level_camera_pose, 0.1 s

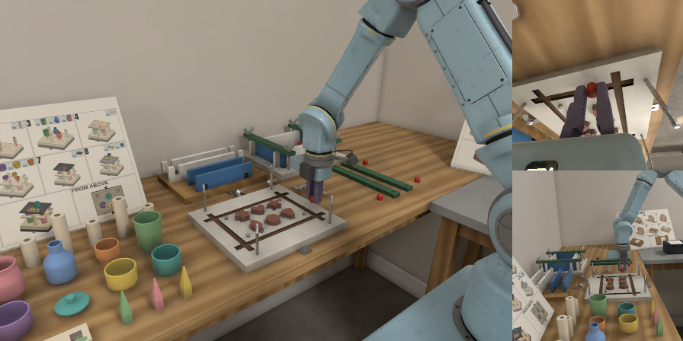R 142 400 782, 0 100 1, 54 0 -84, 15. Camera 1251, 0 39 92, 100 1 0
R536600445500600501554500416015

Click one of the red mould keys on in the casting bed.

R531600438500600500558500418000
